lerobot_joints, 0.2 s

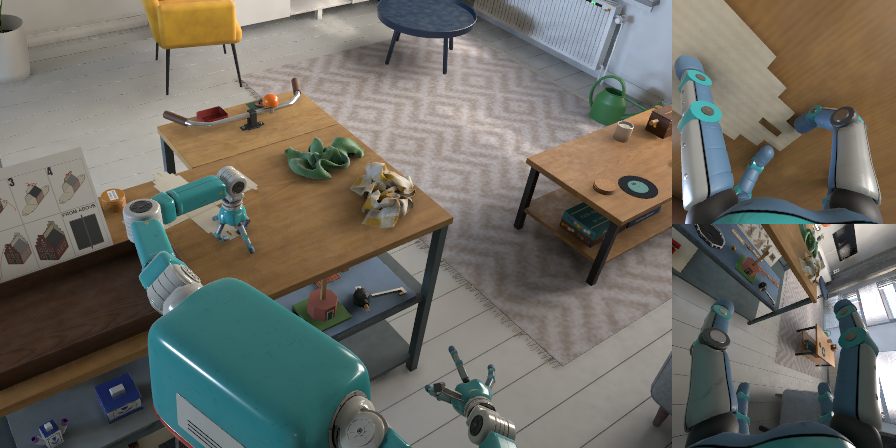R joints -66 90 57 144 113 -12 46, 342 -305 159, 66 62 -43, 74 -61 27, 126, tips 0 -73 123, 72 0 123, 0 72 123, -72 0 123. L joints 44 76 -39 81 -98 88 3, 475 538 -1, 1 3 -100, 99 -15 0, 35, tips 0 23 111, 94 0 110, 0 -25 110, -96 0 109. Torso joints 341. Base. Camera -593 -595 1348, 63 44 -64, 62 -78 6
{"right_j1.pos": -66.4, "right_j2.pos": 89.5, "right_j3.pos": 56.7, "right_j4.pos": 143.8, "right_j5.pos": 113.0, "right_j6.pos": -12.1, "right_j7.pos": 45.8, "right_grip.pos": 100, "right_thumb_x.pos": 0.0, "right_thumb_y.pos": -72.6, "right_thumb_z.pos": 123.2, "right_index_x.pos": 72.4, "right_index_y.pos": 0.0, "right_index_z.pos": 123.3, "right_middle_x.pos": 0.0, "right_middle_y.pos": 72.4, "right_middle_z.pos": 123.3, "right_ring_x.pos": -72.4, "right_ring_y.pos": 0.0, "right_ring_z.pos": 123.3, "left_j1.pos": 44.2, "left_j2.pos": 76.4, "left_j3.pos": -38.8, "left_j4.pos": 80.5, "left_j5.pos": -98.4, "left_j6.pos": 88.3, "left_j7.pos": 2.5, "left_grip.pos": 28, "left_thumb_x.pos": 0.0, "left_thumb_y.pos": 23.1, "left_thumb_z.pos": 110.5, "left_index_x.pos": 94.2, "left_index_y.pos": 0.0, "left_index_z.pos": 110.4, "left_middle_x.pos": 0.0, "left_middle_y.pos": -25.1, "left_middle_z.pos": 110.3, "left_ring_x.pos": -95.6, "left_ring_y.pos": 0.0, "left_ring_z.pos": 109.2, "t1.pos": 341.2, "forward.pos": 0.0, "left.pos": 0.0, "turn_left.pos": 0.0}

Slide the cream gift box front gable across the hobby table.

{"right_j1.pos": -66.6, "right_j2.pos": 89.6, "right_j3.pos": 56.9, "right_j4.pos": 143.8, "right_j5.pos": 112.8, "right_j6.pos": -12.0, "right_j7.pos": 46.1, "right_grip.pos": 100, "right_thumb_x.pos": 0.0, "right_thumb_y.pos": -72.5, "right_thumb_z.pos": 123.2, "right_index_x.pos": 72.3, "right_index_y.pos": 0.0, "right_index_z.pos": 123.3, "right_middle_x.pos": 0.0, "right_middle_y.pos": 72.3, "right_middle_z.pos": 123.3, "right_ring_x.pos": -72.3, "right_ring_y.pos": 0.0, "right_ring_z.pos": 123.3, "left_j1.pos": 44.2, "left_j2.pos": 76.2, "left_j3.pos": -39.0, "left_j4.pos": 80.5, "left_j5.pos": -98.7, "left_j6.pos": 88.2, "left_j7.pos": 2.7, "left_grip.pos": 23, "left_thumb_x.pos": 0.0, "left_thumb_y.pos": 20.1, "left_thumb_z.pos": 111.5, "left_index_x.pos": 95.8, "left_index_y.pos": 0.0, "left_index_z.pos": 108.8, "left_middle_x.pos": 0.0, "left_middle_y.pos": -21.1, "left_middle_z.pos": 111.3, "left_ring_x.pos": -97.3, "left_ring_y.pos": 0.0, "left_ring_z.pos": 107.4, "t1.pos": 341.1, "forward.pos": 0.0, "left.pos": 0.0, "turn_left.pos": 0.0}
